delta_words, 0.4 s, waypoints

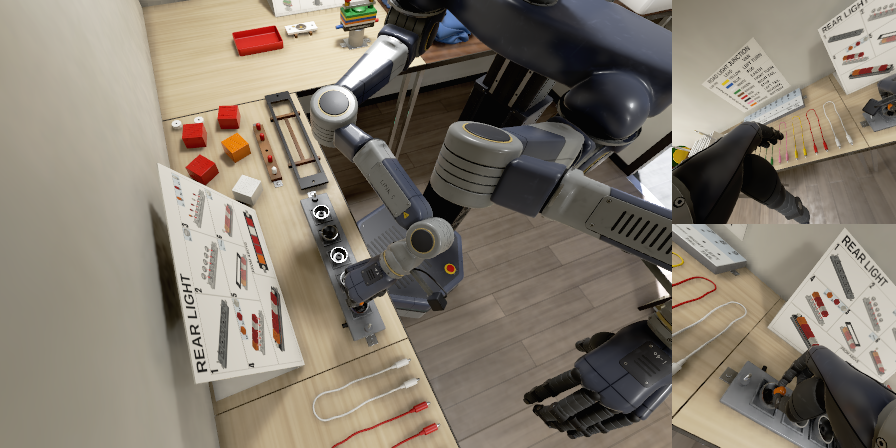R 87 726 215, 0 100 0, -94 0 -35, 1, tips 15 35 124, 16 58 125, 7 45 63, -10 42 56, -22 42 51. L 332 493 47, 0 100 0, 79 0 61, 96, tips 15 12 123, 21 -106 124, 4 -106 125, -13 -107 122, -28 -104 102. Base. Camera 792, 4 87 49, 100 -4 0

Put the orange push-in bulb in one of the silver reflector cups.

R left 1 away 1 tipaway 0 close 1t501513496i502487495m500500500r501499500l500500500 L right 0 tipaway 0 B501500500
